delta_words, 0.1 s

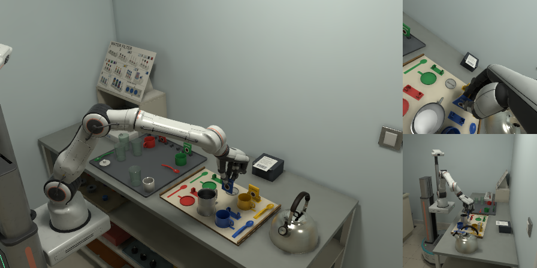R 106 938 1316, -1 100 1, 67 0 74, 3, tips 22 53 176, 34 77 178, 9 78 178, -15 61 79, -32 60 72. Base. Camera 1113, 0 48 88, 100 1 0

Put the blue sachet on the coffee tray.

R right 19 down 32 near 30 tipaway 0 close 3t501509497i499495498m500495498r501500500l501500500 B500500500
